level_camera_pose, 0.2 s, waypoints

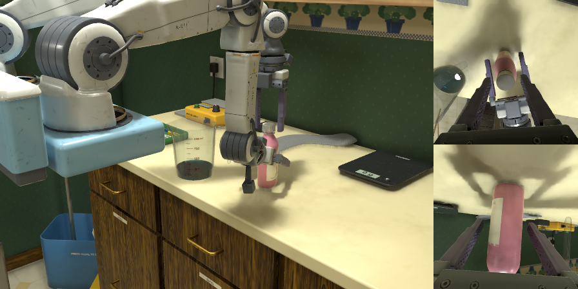R 132 440 1144, 37 45 81, -91 0 41, 80. L 125 340 1129, 0 100 -1, 85 0 -52, 53. Camera 1399, 0 33 95, 100 1 0
R533610536537545581409500541080 L531585532500600499585500448053

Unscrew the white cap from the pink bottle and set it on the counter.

R533610536537545581409500541074 L531585532500600499585500448047
